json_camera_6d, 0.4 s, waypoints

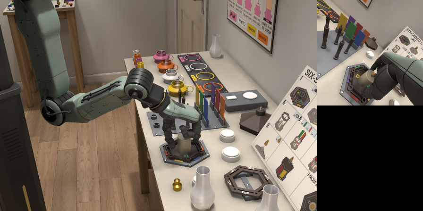R 79 111 1185, 9 89 45, 96 -20 21, 36, tips 20 18 149, 20 95 150, 8 52 86, -13 48 77. Base. Camera 1556, -3 -88 -47
{"arm": {"position": [0.079, 0.111, 1.185], "rotation": [-0.283, -0.416, 0.864, 0.955, -0.205, 0.214], "gripper": 0.036, "thumb": [0.020, 0.018, 0.149], "index": [0.020, 0.095, 0.150], "middle": [0.008, 0.052, 0.086], "ring": [-0.013, 0.048, 0.077]}, "base": [0.000, 0.000, 0.000]}

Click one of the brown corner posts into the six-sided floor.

{"arm": {"position": [0.086, 0.007, 1.149], "rotation": [-0.312, -0.406, 0.859, 0.946, -0.220, 0.239], "gripper": 0.036, "thumb": [0.020, 0.018, 0.149], "index": [0.020, 0.094, 0.150], "middle": [0.008, 0.053, 0.089], "ring": [-0.013, 0.049, 0.079]}, "base": [0.000, 0.000, 0.000]}
